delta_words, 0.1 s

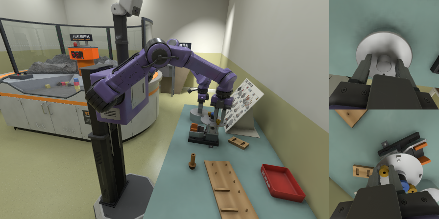R 280 357 711, 0 100 0, -87 0 50, 23. L 256 432 1011, -1 100 0, -25 -1 -97, 57. Base. Camera 507, 1 40 92, 100 -2 0

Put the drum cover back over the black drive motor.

R away 1 tipaway 0 open 14 L right 0 close 40 B500500500
